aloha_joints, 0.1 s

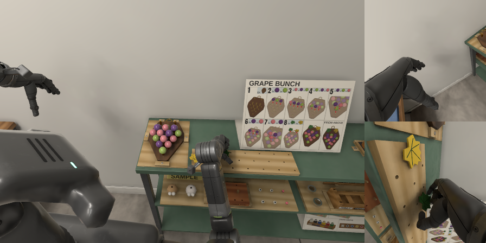R joints 27 15 -9 120 -8 -98 -35, 500 -317 25, 15 -68 -72, 92 36 -14, 33, tips 16 14 109, 16 80 109, 7 44 74, -10 40 66, -21 39 60. L joints -10 122 37 106 104 -66 36, 465 332 290, 0 0 -100, -100 0 0, 96, tips 15 12 123, 21 -106 124, 4 -106 125, -13 -107 122, -28 -104 102. Torso joints 239. Base. Camera -26 -205 714, 71 10 -70, 11 -99 -2
[-0.181, 2.125, 0.642, 1.852, 1.813, -1.154, 0.628, 1.00, 0.015, 0.012, 0.123, 0.021, -0.106, 0.124, 0.004, -0.106, 0.125, -0.013, -0.107, 0.122, -0.028, -0.104, 0.102, 0.477, 0.269, -0.149, 2.094, -0.143, -1.716, -0.603, 0.34, 0.016, 0.014, 0.109, 0.016, 0.080, 0.109, 0.007, 0.044, 0.074, -0.010, 0.040, 0.066, -0.021, 0.039, 0.060, 0.239, 0.000, 0.000, 0.000]

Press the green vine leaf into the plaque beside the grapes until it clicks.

[-0.181, 2.125, 0.642, 1.852, 1.813, -1.154, 0.628, 1.00, 0.015, 0.012, 0.123, 0.021, -0.106, 0.124, 0.004, -0.106, 0.125, -0.013, -0.107, 0.122, -0.028, -0.104, 0.102, 0.477, 0.269, -0.149, 2.094, -0.144, -1.716, -0.603, 0.31, 0.016, 0.016, 0.107, 0.016, 0.078, 0.107, 0.007, 0.044, 0.074, -0.010, 0.040, 0.066, -0.021, 0.039, 0.059, 0.239, 0.000, 0.000, 0.000]
